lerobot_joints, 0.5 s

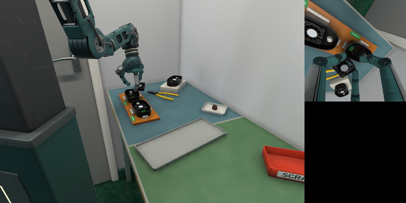R joints 7 11 88 -16 -112 -47, 454 -40 907, 29 18 -94, 75 57 34, 44, tips 0 -35 153, 19 11 149, -30 17 152. Torso joints 834. Base. Camera -333 -347 1210, 87 23 -43, 24 -97 -4
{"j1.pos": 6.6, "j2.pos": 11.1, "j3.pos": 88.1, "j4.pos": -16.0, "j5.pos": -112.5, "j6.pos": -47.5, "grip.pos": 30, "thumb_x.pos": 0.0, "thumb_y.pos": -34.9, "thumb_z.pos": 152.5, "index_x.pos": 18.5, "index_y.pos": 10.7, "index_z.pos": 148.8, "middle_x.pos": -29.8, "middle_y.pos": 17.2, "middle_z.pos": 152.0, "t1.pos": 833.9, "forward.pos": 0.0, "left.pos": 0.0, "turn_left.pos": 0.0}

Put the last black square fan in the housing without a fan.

{"j1.pos": -3.9, "j2.pos": 31.0, "j3.pos": 48.5, "j4.pos": -23.1, "j5.pos": -106.0, "j6.pos": -60.4, "grip.pos": 20, "thumb_x.pos": 0.0, "thumb_y.pos": -25.5, "thumb_z.pos": 150.2, "index_x.pos": 19.1, "index_y.pos": 11.2, "index_z.pos": 148.8, "middle_x.pos": -18.8, "middle_y.pos": 10.8, "middle_z.pos": 148.6, "t1.pos": 833.9, "forward.pos": 0.0, "left.pos": 0.0, "turn_left.pos": 0.0}
